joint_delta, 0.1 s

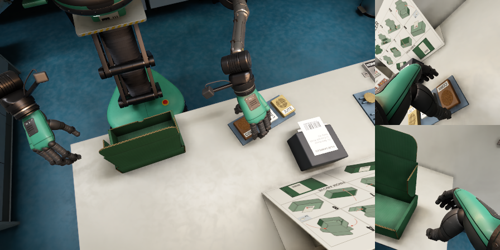R joints 62 64 -57 115 53 -53 63, 554 -170 974, 14 39 -91, 99 -5 13, 63, tips 15 8 124, 21 86 125, 4 85 126, -13 86 121, -28 89 109. L joints 64 54 -55 88 42 -73 41, 619 348 915, -2 12 -99, -97 -23 -1, 88, tips 15 5 124, 21 -98 126, 4 -98 125, -13 -99 122, -28 -99 105. Torso joints 251. Base. Camera 844 94 1565, -39 10 -92, 29 96 -2

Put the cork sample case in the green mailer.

R500500500500500500500499t500500501i500500500m500500500r500500500l500499500 L470503494500484531512500t500500500i500500500m500500500r500500500l500500500
